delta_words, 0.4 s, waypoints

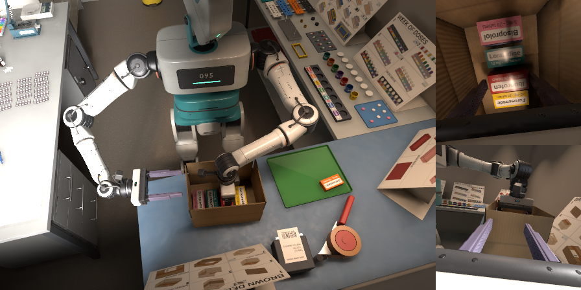R -156 924 428, 100 0 9, 9 1 -100, 76. L 18 1027 419, 0 100 0, -11 0 99, 102. Base. Camera 1086, -1 84 54, 100 1 0

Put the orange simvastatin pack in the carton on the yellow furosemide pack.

R right 0 L up 15 tipaway 0 close 1
